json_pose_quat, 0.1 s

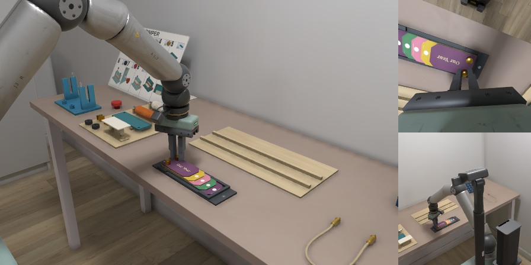R 603 43 835, 0 0 -100, -39 92 0, 14. Base. Camera 41 -652 1315, 62 67 -42, 73 -68 0
{"arm": {"position": [0.603, 0.043, 0.835], "rotation": [0.001, 0.201, -0.980, -0.001], "gripper": 0.014}, "base": [0.000, 0.000, 0.000]}

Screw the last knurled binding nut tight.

{"arm": {"position": [0.603, 0.043, 0.834], "rotation": [0.001, -0.051, -0.999, -0.002], "gripper": 0.000}}
